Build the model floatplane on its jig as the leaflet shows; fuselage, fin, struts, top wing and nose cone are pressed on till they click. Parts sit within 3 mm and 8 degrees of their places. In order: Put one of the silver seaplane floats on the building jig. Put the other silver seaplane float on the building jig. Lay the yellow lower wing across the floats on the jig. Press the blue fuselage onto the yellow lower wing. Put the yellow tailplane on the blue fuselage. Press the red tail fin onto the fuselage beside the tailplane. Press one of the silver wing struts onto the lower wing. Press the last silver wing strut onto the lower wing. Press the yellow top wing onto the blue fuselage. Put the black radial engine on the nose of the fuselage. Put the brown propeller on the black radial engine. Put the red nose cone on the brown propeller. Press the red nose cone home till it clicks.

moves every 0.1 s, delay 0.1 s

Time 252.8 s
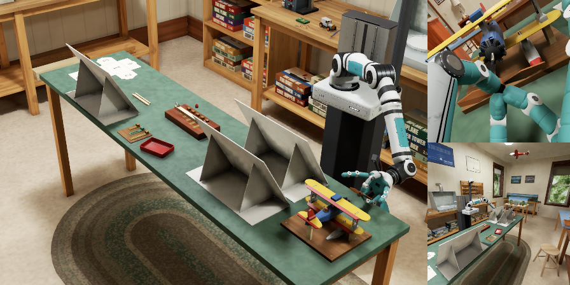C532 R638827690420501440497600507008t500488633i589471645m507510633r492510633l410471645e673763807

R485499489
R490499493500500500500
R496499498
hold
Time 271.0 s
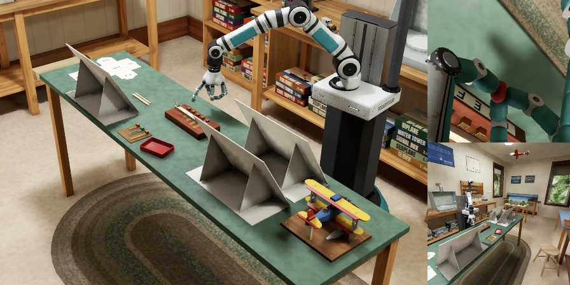C532 R502827879495600499550501413011t500486631i589471645m507511632r492511631l410471645e594724887

R543486459497495502500
R542488457497494503500
R541489455496493504500
R540490455496492504500
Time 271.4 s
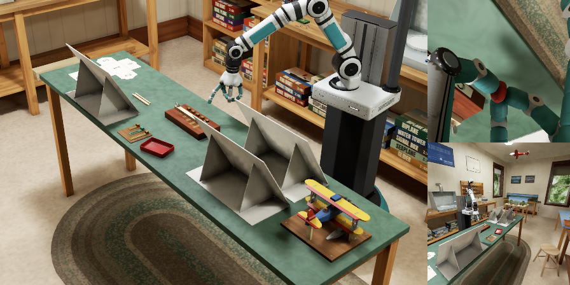C532 R521821861491599495556500417011t500486631i589471645m507511632r492511631l410471645e611711882

R540490455496492505500
R539491454495491506500
R539492453495491506500
R538492453496491506500
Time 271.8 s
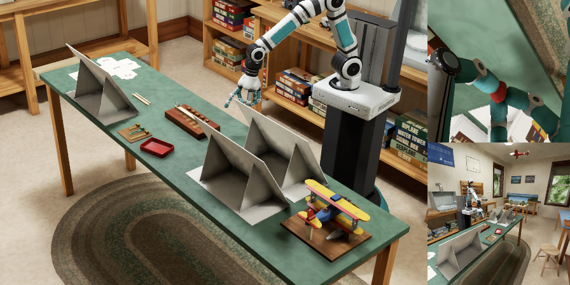C532 R539817840483598487566501425011t500486631i589471645m507511632r492511631l410471645e628704880

R538493453496490507500
R538493453495490507500
R538493452496491507500
R537493452496491508500
